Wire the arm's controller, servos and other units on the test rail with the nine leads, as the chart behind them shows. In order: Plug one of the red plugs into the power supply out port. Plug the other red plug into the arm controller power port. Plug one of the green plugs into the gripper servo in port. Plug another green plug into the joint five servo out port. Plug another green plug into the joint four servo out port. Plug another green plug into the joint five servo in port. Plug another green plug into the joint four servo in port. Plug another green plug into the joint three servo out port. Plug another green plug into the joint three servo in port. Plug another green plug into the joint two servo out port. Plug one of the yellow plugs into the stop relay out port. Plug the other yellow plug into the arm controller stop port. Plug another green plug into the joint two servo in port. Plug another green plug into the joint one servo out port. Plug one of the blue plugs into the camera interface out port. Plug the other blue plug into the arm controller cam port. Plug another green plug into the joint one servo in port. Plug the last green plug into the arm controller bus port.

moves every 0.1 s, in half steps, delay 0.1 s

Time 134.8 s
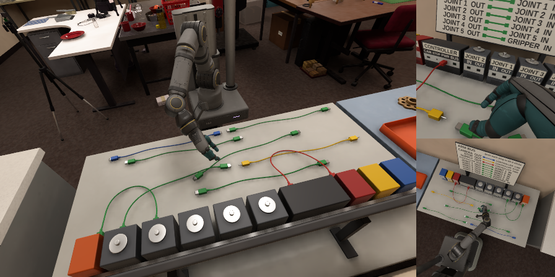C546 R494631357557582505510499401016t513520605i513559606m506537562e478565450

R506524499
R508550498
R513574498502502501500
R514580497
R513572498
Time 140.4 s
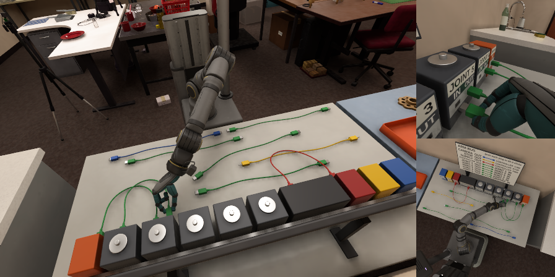C546 R456639312513581443402500478006t513526604i514551605m506538553e502578416

Rm499499501
Rm499499502
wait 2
R500500500
hold
R497500501
R497500501
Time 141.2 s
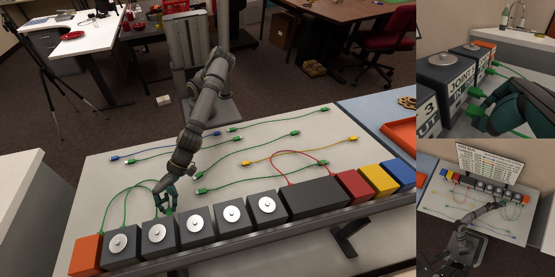C546 R456639312513581443402500479006t513526604i513552606m505537555e502578416

hold
hold
R499498497501500503500
R500498493501502506500
R501498491
R502500489
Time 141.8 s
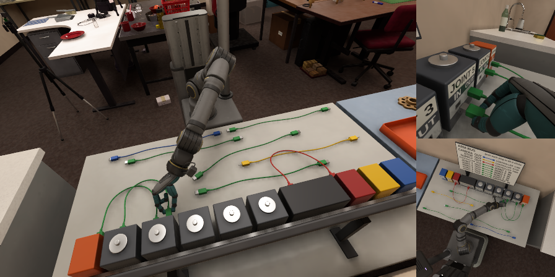C546 R456639312511582443402499479006t513526604i513552606m505537555e502579416

R502500489
R501500491
R501500491
R501498491
hold
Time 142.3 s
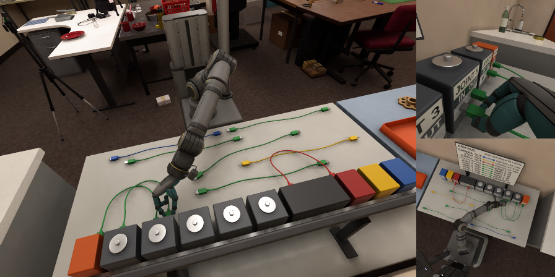C546 R456639310510582443402498480006t513526604i513552606m505537555e503580414

hold
Rt502506499i501494498
Rt502507499i501493498
Rt502508498i501492497m500500499
Rt502509497i501491497
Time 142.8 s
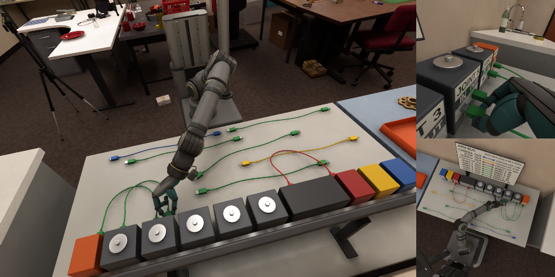C546 R456639309510582443402498480006t512526605i513551605m505537555e503581414

Rt503518493i503482493
Rt505529487i506472486
R500500496t506534482i507467481
R502500492501502498500m500501499
R506500490499504497500
